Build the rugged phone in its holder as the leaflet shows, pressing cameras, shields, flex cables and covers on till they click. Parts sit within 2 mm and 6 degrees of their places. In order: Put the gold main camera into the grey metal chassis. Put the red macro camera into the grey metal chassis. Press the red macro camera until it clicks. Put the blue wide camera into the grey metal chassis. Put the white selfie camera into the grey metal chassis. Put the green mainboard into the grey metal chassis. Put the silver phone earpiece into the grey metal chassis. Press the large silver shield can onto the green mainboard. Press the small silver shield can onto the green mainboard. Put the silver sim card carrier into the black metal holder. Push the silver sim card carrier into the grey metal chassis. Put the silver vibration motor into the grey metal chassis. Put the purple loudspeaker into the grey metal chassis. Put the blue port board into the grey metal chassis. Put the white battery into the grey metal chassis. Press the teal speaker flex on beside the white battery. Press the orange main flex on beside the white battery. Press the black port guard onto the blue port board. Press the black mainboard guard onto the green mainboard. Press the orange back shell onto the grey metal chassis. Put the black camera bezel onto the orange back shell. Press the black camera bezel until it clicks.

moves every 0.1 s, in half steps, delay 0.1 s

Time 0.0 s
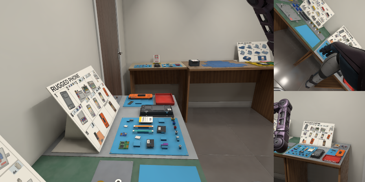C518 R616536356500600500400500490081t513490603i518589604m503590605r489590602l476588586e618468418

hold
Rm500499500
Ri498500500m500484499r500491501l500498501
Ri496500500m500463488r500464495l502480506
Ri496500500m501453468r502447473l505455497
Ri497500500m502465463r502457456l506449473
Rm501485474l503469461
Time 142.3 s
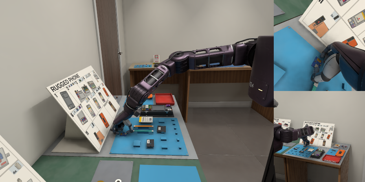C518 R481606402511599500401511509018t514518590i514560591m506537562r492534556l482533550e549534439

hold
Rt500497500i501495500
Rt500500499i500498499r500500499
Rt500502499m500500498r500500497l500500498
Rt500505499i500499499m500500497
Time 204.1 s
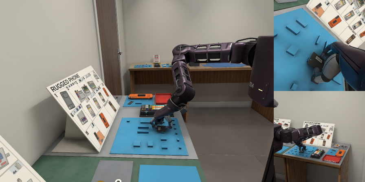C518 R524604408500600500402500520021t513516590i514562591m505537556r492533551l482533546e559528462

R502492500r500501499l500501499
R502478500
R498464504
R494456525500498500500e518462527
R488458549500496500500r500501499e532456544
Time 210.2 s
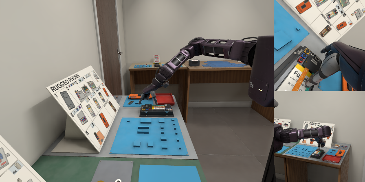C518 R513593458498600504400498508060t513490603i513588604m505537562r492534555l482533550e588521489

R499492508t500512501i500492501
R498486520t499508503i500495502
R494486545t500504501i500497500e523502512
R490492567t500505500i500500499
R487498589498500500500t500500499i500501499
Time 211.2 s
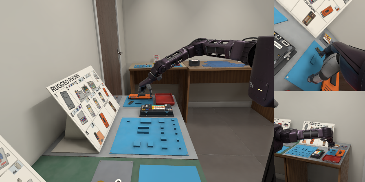C518 R508591487499600501400499509044t513500604i513577607m505537562r492534555l482533550e594522492

R486502596t499500500i500503498m500500501r500500501l500500501
R489506581t500498500m500500501l500500501
R491516559500500500500i500503498
R495522537t500502500i500499500r500500499
R497518516t500510500i500491501m500500498r500500498l500500498
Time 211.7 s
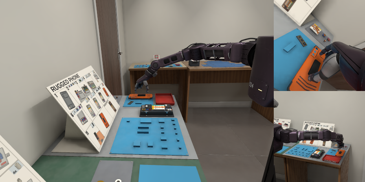C518 R505593509499600500400499509044t513502605i513580605m505537563r492534556l482533550e589529490

Rt500499500i500498500m500499500r500500499l500500499
Rm500499500
R502498496m500500501r500500501l500500501
hold
hold
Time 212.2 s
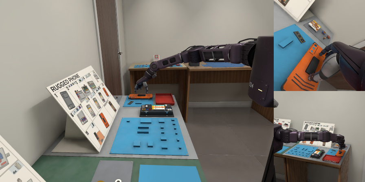C518 R505595512499600500400499509042t513502605i513577605m505536562r492534555l482533550e587531489

R502502498
R502506498
R502508496
R500508496
R500508496502500498500
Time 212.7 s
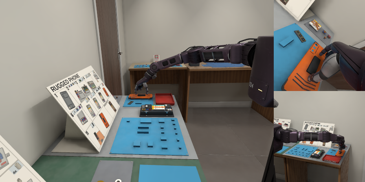C518 R505597512499600500400499509043t513501605i513577605m505537563r492534556l482533550e587532489

R500508498
R502506498
R502504498
hold
hold
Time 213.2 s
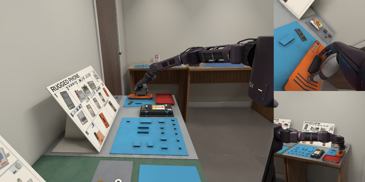C518 R504599512500600500400500509043t513501605i513577605m505537563r492534556l482533550e586533488

hold
Rt500504500i500495500
hold
Ri500495500
Rt500503500i500495500
Rt500503500i500495500
Rt500498500i500495500
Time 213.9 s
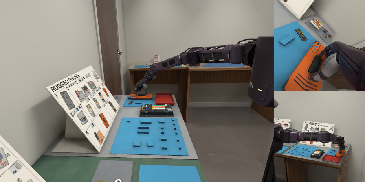C518 R504599512500600500400500509036t513505605i513571605m505537563r492534556l482533550e586533488

R502500498i500495500
Rt500501500i500499500
Rt500509500i501493500m500500499r500500499l500500499
Rt500516499i501486498m500500497r500500497l500500498
Rt501519498i502481497l501500498
Rm500500497l501500498
Rt501519498i502480497m500500497r500500498l501500498
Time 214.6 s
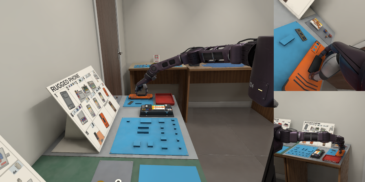C518 R505599512500600501400500509033t513506605i513567605m505537560r492534553l482533548e586533488

Rr500500498
Ri502481497m500500497r500500498l500500498
Rr500500498l500500498
hold
Rm500500498r500500498l500500498
R502496496
R502490496
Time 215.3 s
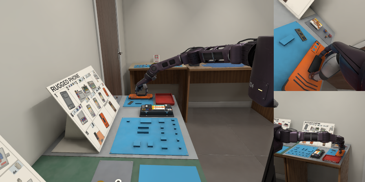C518 R505599512500600501400500509033t513506605i513567605m505537555r492534549l482533544e586533488

R502476496m500501498r499501499l500501499
R503464492
R510456473
R520458448e536452521
R530470423r500501499l500501500
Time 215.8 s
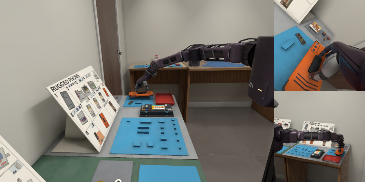C518 R505592509500600501400500509034t513506605i513567605m505538553r491534548l482534543e589530490

R536484405
R539494392
R541496390
R541498386
R541500388
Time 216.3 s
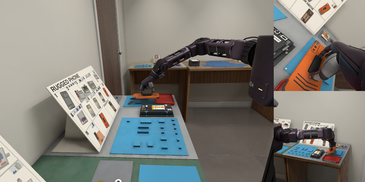C518 R514589486500600501400500509034t513506605i513567605m505538553r491535547l482535543e598521494

R539500392e502498500
R538500399e496496498
R535498409
R530498421
R523502436
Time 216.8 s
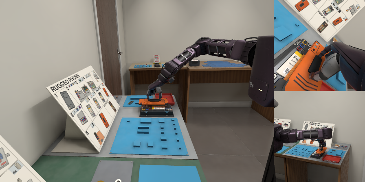C518 R522589462500600501400500509034t513506605i513567605m505538553r491535547l482535543e599521494

R516504452
R510504473
R503502488t502519498r500501500
hold
R500500498
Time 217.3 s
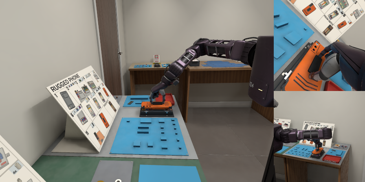C518 R525590454500600501400500509034t513506605i513567605m505538553r491536547l482535543e596522493

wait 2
R502502498
R502504498500500502500
R502506498
R502508500
R502508500
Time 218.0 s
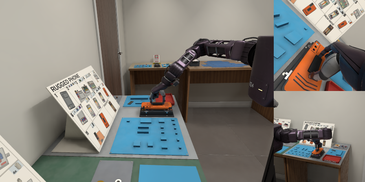C518 R525591454500600501400500509034t514506605i513567605m505538553r491536547l482535543e596522493

R500510498
R500508498
R500506498
R502508498
R502512498
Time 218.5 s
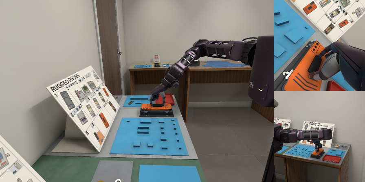C518 R525593454500600500400500509034t514506605i513567605m505538553r491536547l482535543e596524493

R502512498
hold
R500506498
R500500498t501514499i501486498
Rt500505500i500495500
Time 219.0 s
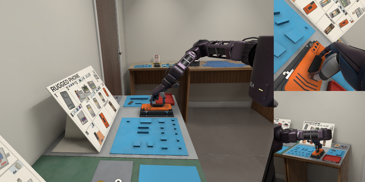C518 R525594454499600501400499509034t513506604i513567605m505538553r491536547l482535543e596524493

Rt500499500i500501500
R502500498t500497500i500503500
Rt500496500i500505500
Rt500494500i500510500m500499504r500500501l501498502
Rt500498500i500510500m500500505r500497503l500499502
Rm500500505r500499504l500499505
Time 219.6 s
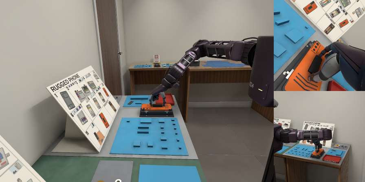C518 R525594454499600501400499509042t513501604i513573606m505537553r492536548l482535544e596524493

Ri500501500m500500505r500499503l500499504
Ri500498500m500500504l500500503
Rm500499504r500500502
Rl501500501
Rm500500501r500500502
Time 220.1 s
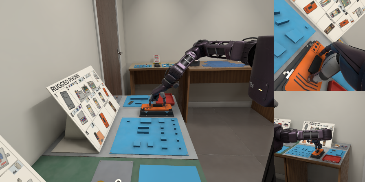C518 R525594454500600501400500509044t513501604i513578605m505536562r492534553l481533549e596524493

Rr500500502
R500492498l500500501
R500482498
R502474498r500499501
R502472498
R502476498
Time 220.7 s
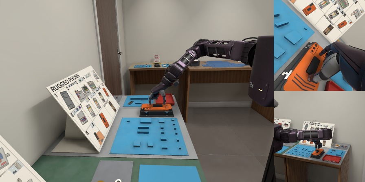C518 R525591454500600501400499509044t513501604i513578605m505537562r492534555l482533550e597523493

hold
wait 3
Rt500499500i500501500
Rt500496500i500505500
Rt500492500i500509499
Rt500490499i500509498
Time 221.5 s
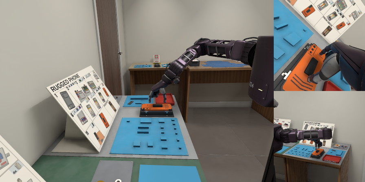C518 R525588454500600501400500509048t513498604i513581605m505537562r492533555l482533550e597522493

hold
Ri500503499
hold
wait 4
R492492505500502500500t500507501i500493500e500490500
R483486513500506500500t500510498i500484493e494486497
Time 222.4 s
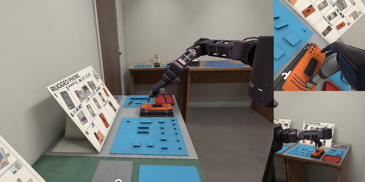C518 R525588454500600500400500509060t513490603i513589604m505537562r492533555l482533550e597522493

R466488529500510500500t499512494i500483488
R452494544500516500500t500512488i501488489
R433498560500524500500t500512489i501490494
R421498569502532500500t501512492i501491498
R418498573502538500500t501510496i501494499
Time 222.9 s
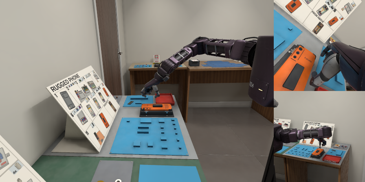C518 R514587464500600500402500522028t513510593i513565592m505537562r492533555l482533550e594520492

R420498573500542502500t500502499i500496499e443498469
R420498573500542502500t500501500i501495499m500500498r500501498l500500498
R422502571502542502500t500501500i500499500m500500501r500501500l501500500
R425518566502540500500t501503500i500501501m500500501r500500501
R433538560502536502500t500502499i500499500m500500501r500500501
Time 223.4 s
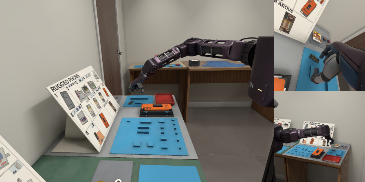C518 R495587482500600500415500553019t514516591i514559591m505537562r492534555l482533549e580520484

R453558542502530502500t500501500i500501500
R474566524502524502500t500501500
R491564509502516502500
R498550502500510502500
R500530498
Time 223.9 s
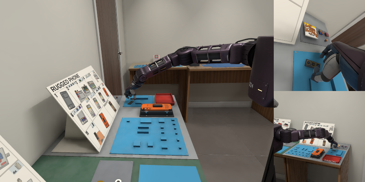C518 R486601490500600500427500569017t514519590i514560591m505537562r492534555l483533550e568531473

hold
R500502498502500500500
hold
hold
hold
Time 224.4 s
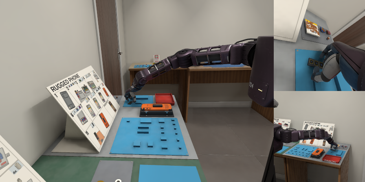C518 R486604490500600500428500570017t514519590i514560591m505537562r492534555l483533550e566534472

R504502498
R504506498
R502510498
R500510498
R502508496
R502506496
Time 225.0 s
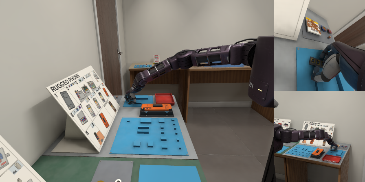C518 R486606490500600500428500570017t514519590i514560591m505537562r492534555l483533550e566535471

R502504498
hold
hold
Rt500505500i500496501
hold
Ri500496501
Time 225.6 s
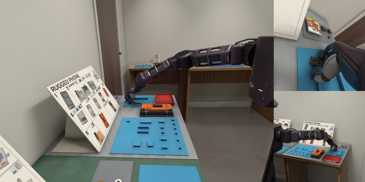C518 R486606490500600500428500570017t514519590i514560591m505537562r492534555l483533550e566536471

Ri501495500
Rt500502500
Ri501495500
Rt500497500i500499500
Rt500500499i500498499m500500499r500500499
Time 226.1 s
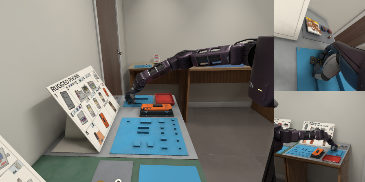C518 R486606490500600500429499570010t515524591i515556591m505537562r492534555l483533550e566536471

Rt500502499i500496499m500500497r500500497l500500498
Rt500503499
Rt500503499i501496499m500500497l500500498
Rt500503499m500500497r500500498l500500498
Rr500500498
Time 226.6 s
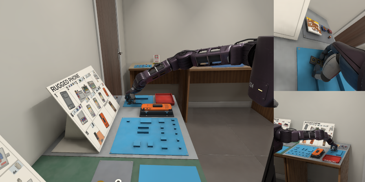C518 R486606490500600500428500570010t515523590i515555591m505537559r492534553l482533548e566536471

Rt500503499m500500497r500500498l500500498
R504498498r500500498
R504494498m500500498l500501498
R502482498500498500500e500482504
R502468496500492500500t500503499i500496499m500501499r500501499
R503456494500484500500t500503499
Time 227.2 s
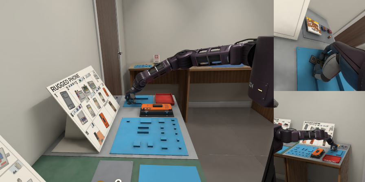C518 R486605490500600500428500570008t515524590i515553591m505537555r492534550l482534545e566535471

R507458491500476500500t500504499
R507460489500472500500i501496499r499501499
R509466485500470500500
R512472481498470500500
R514478477498470500500
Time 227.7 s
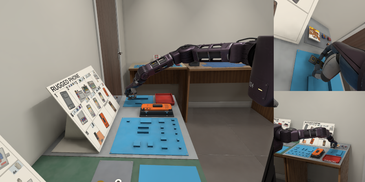C518 R487596489500600501416500555008t515524590i515553591m505538554r491535548l482534544e571528477

R514482477500470500500
R514486475500472500500
R514490475500472500500
R516494475500470500500
R516496477500470500500
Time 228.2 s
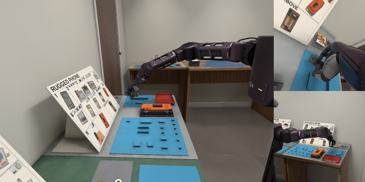C518 R490593483500600500406500533008t515524590i515553591m505538554r491535548l482534544e576526482

R516498477500470500500
R514498475498470500500
R514498477500470500500e511496509
R514498477500472500500
R514498477500472500500
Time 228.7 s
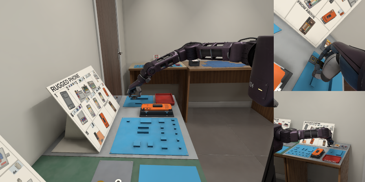C518 R493592478500600500400500508008t515524590i515553591m505538554r491535548l482534544e580526484

R514498477498470500500
R514498479500470500500
R514500479500470500500
R514498477500472500500
R512498477500472500500
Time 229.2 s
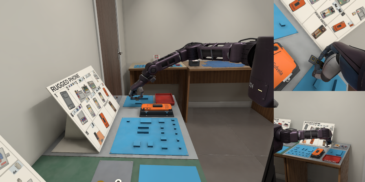C518 R496592473500600500401500484008t515524590i515553591m505538554r491535548l482534544e582527486

R514500477500470500500
R514500477500470500500
R514498477500470500500
R514498477500470500500
R514498477500470500500
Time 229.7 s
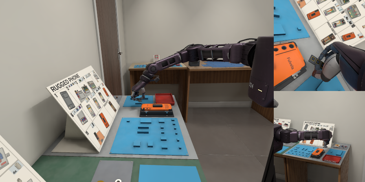C518 R499592468500600500408500460008t515524590i515553591m505538554r491535548l482534544e583530486

R514498477500472500500
R514498475500470500500
R514498475500470500500e494504497
R514500475500470500500e498502496
R516498475500470500500
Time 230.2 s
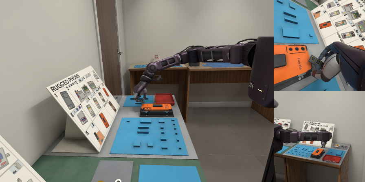C518 R502592463499600500421500439008t515524590i515553591m505538554r491535548l482534544e583532486

R516500473500470498500
R518500472500472498500
R518500472500472500500
R520498470500470500500
R519500466500470500500
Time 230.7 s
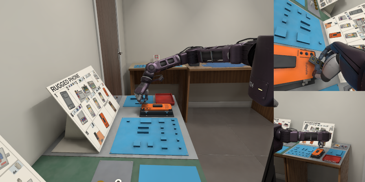C518 R506592457500600500438500422008t515524590i515553591m505538554r491535548l482534544e582533485

R519506466500472500500
R519512466500474500500
R516512475500482500500
R509508485
R504504496500498500500
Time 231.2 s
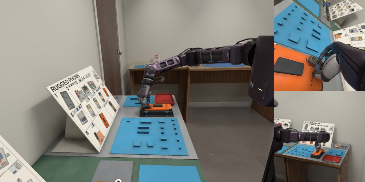C518 R510594449500600500457500410008t515524590i515553591m505538554r491535548l482534544e581535484

hold
hold
R500498498
hold
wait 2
R502498498502486498500
